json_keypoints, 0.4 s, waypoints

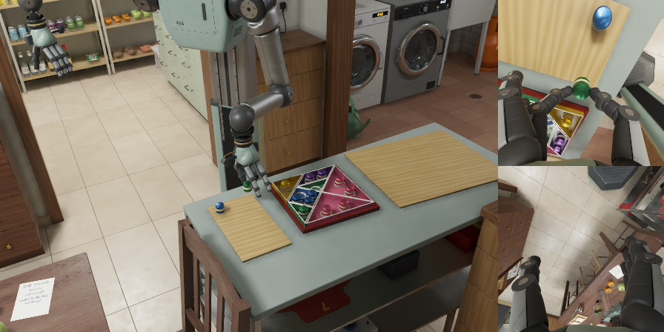R 490 -378 1253, 0 0 -100, 0 100 0, 126, tips 0 -75 145, 23 74 147, 0 74 147, -23 74 147. L 391 346 913, 2 4 -100, -39 -92 -4, 25, tips 0 22 145, 23 -89 139, 0 -20 147, -23 -90 139. Base. Camera 1507 1041 1817, -72 -44 -54, -49 87 -6
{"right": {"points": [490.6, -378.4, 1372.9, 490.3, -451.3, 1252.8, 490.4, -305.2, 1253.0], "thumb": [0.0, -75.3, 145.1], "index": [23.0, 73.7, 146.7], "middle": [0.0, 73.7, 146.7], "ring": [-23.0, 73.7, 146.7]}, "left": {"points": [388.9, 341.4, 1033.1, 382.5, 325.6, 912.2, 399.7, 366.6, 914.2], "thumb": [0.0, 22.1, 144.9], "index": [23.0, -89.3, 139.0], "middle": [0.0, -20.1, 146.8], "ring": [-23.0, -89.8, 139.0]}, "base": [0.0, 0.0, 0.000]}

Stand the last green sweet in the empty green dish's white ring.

{"right": {"points": [490.7, -377.6, 1372.9, 490.6, -450.6, 1252.8, 490.6, -304.5, 1252.9], "middle": [0.0, 73.6, 146.8], "ring": [-23.0, 73.6, 146.8]}, "left": {"points": [322.6, 424.2, 1033.5, 323.0, 414.7, 912.9, 320.6, 444.6, 914.3], "thumb": [0.0, 16.5, 143.2], "index": [23.0, -87.4, 140.6], "middle": [0.0, -11.9, 144.4], "ring": [-23.0, -86.2, 140.3]}, "base": [-0.1, -0.3, 0.000]}
